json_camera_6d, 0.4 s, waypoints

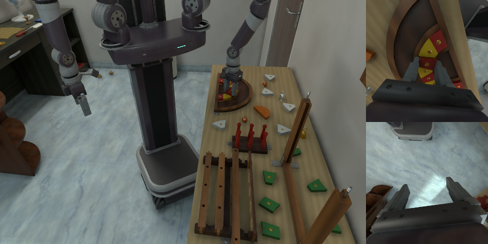R -419 -64 1014, 4 76 64, 59 50 -63, 94. L 246 -161 1260, 3 76 65, -67 -46 58, 40. Base. Camera 745, -4 -76 -65
{"right": {"position": [-0.419, -0.064, 1.014], "rotation": [0.805, -0.409, 0.430, 0.592, 0.498, -0.634], "gripper": 0.094}, "left": {"position": [0.246, -0.161, 1.260], "rotation": [-0.744, 0.450, -0.494, -0.667, -0.463, 0.583], "gripper": 0.040}, "base": [0.000, 0.000, 0.000]}

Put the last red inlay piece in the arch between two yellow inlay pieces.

{"right": {"position": [-0.419, -0.064, 1.014], "rotation": [0.805, -0.409, 0.431, 0.592, 0.498, -0.633], "gripper": 0.094}, "left": {"position": [0.249, -0.156, 1.259], "rotation": [-0.750, 0.447, -0.488, -0.661, -0.467, 0.587], "gripper": 0.035}, "base": [0.000, 0.000, 0.000]}
